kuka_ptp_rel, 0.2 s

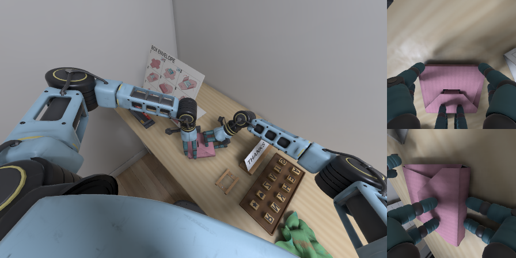R joints 62 20 -85 77 -83 63 -67, 437 47 11, -23 51 -83, 35 -75 -56, 37, tips 19 -26 111, 19 27 111, -19 26 110, -19 -27 111. L joints 87 43 -108 115 -102 72 99, 396 134 45, 0 0 -100, 91 42 0, 85, tips 19 51 131, 19 -51 131, -19 -72 128, -19 72 128. Torso joints 678. Base. Camera 122 23 587, 54 18 -82, 31 -95 0

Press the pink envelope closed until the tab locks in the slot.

R: GRIP(37.1)
L: PTP_REL {A1 -0.04, A2 0.05, A3 -0.02, A4 0.03, A5 -0.05, A6 -0.03, A7 0.00}
L: SET_middle({middle_x 0.0, middle_y -2.3, middle_z 0.1})
L: SET_ring({ring_x 0.0, ring_y 1.4, ring_z -0.5})
